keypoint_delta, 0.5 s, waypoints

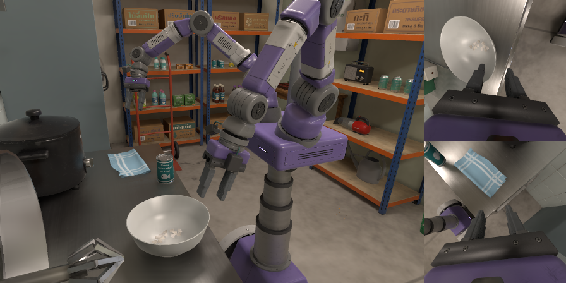R -328 311 1198, -9 87 -49, -98 0 18, 46. L 5 366 607, -34 93 -14, 85 37 37, 46. Camera 480, 1 36 93, 100 -2 0

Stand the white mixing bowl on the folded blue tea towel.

R499500500501501501501500500 L499510495501501499501501499
